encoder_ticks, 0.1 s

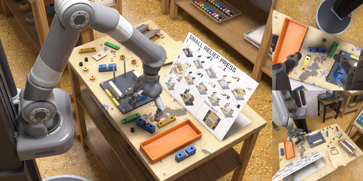R joints -7 21 7 121 -23 54 -126, 469 76 117, -11 -9 -99, -66 75 0, 99, tips 0 -62 176, 30 124 158, 0 60 178, -30 125 156. Torso joints 778. Base. Camera 237 -964 1305, 13 69 -71, 98 -18 0
1972,2284,2130,3420,1786,2665,617,99,0,-62,176,30,124,158,0,60,178,-30,125,156,778,0,0,2048

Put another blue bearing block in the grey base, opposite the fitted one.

1953,2313,2109,3427,1799,2619,630,99,0,-62,176,30,125,157,0,59,178,-30,125,157,779,0,0,2048
